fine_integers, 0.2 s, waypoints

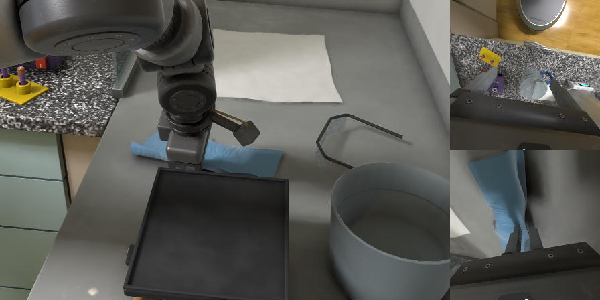R 345 -635 21, 37 0 -93, -93 1 -37, 16. L 449 -85 272, 0 0 -100, 0 100 0, 110. Camera -335 -761 557, 80 10 -59, 16 -99 5
34451,-63475,2102,-19988,20259,-3923,1603,44911,-8512,27200,6,-31405,-20,11000

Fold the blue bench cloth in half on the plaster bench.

34361,-63508,2369,-19986,20259,-3931,2403,44917,-8522,27194,7,-31406,-15,11000
